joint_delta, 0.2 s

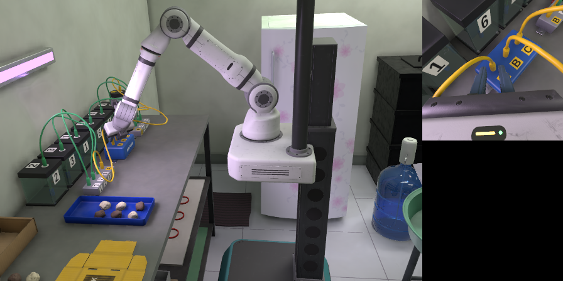R joints -12 41 110 87 -35 -42, 670 -5 898, 52 -48 -70, -68 -73 0, 21. Torso joints 518. Base. Camera 7 1367 1518, 17 -90 -41, -99 -16 -5

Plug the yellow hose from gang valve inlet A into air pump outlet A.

R471442554527487499500 B500500500
